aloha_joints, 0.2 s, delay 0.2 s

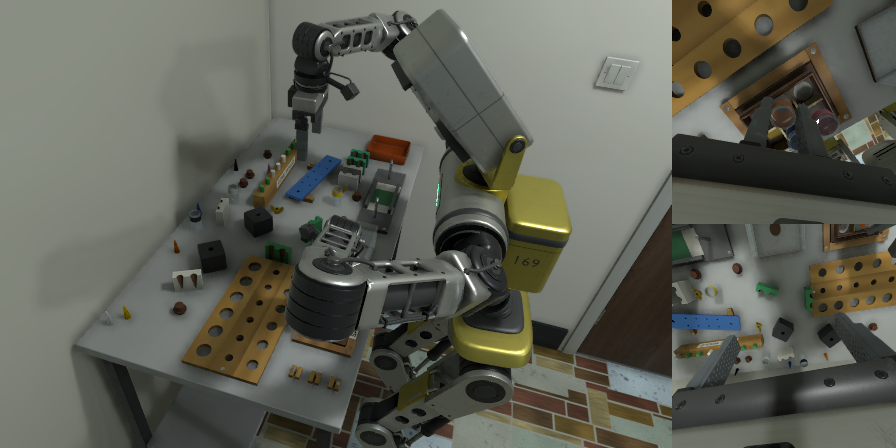R joints 133 25 -102 91 -52 97 -116, 396 -79 313, 0 0 -100, 0 100 0, 110. L joints 122 44 -127 141 -95 55 45, 302 125 71, 14 -16 -98, -75 -66 0, 27. Torso joints 385. Base. Camera 179 792 833, 13 -76 -64, -97 -22 6
[2.135, 0.763, -2.221, 2.462, -1.654, 0.963, 0.777, 0.25, 2.314, 0.430, -1.773, 1.580, -0.901, 1.694, -2.020, 1.00, 0.385, 0.000, 0.000, 0.000]

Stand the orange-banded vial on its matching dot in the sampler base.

[2.126, 0.762, -2.223, 2.457, -1.653, 0.960, 0.771, 0.34, 2.314, 0.430, -1.773, 1.579, -0.901, 1.694, -2.021, 1.00, 0.385, 0.000, 0.000, 0.000]
